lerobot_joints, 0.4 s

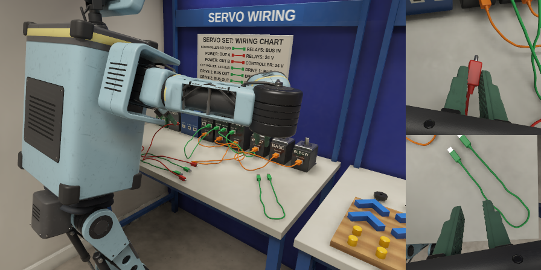R joints 82 86 -72 125 77 -72 33, 397 -401 221, 31 5 -95, 14 -99 -1, 25. L joints 87 49 -95 109 48 -50 50, 532 182 137, 54 -26 -80, -41 -91 2, 15. Torso joints 498. Base. Camera -427 -811 566, 72 60 -34, 64 -77 2
{"right_j1.pos": 81.5, "right_j2.pos": 85.6, "right_j3.pos": -72.5, "right_j4.pos": 124.9, "right_j5.pos": 77.4, "right_j6.pos": -72.4, "right_j7.pos": 32.8, "right_grip.pos": 22, "left_j1.pos": 87.3, "left_j2.pos": 49.2, "left_j3.pos": -94.9, "left_j4.pos": 108.9, "left_j5.pos": 47.7, "left_j6.pos": -50.2, "left_j7.pos": 50.5, "left_grip.pos": 13, "t1.pos": 497.9, "forward.pos": 0.0, "left.pos": 0.0, "turn_left.pos": 0.0}

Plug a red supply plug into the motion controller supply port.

{"right_j1.pos": 81.7, "right_j2.pos": 85.7, "right_j3.pos": -72.3, "right_j4.pos": 124.9, "right_j5.pos": 77.5, "right_j6.pos": -72.5, "right_j7.pos": 32.8, "right_grip.pos": 22, "left_j1.pos": 83.7, "left_j2.pos": 47.2, "left_j3.pos": -93.6, "left_j4.pos": 94.2, "left_j5.pos": 40.2, "left_j6.pos": -49.7, "left_j7.pos": 63.1, "left_grip.pos": 0, "t1.pos": 497.1, "forward.pos": 0.3, "left.pos": 0.0, "turn_left.pos": 0.0}
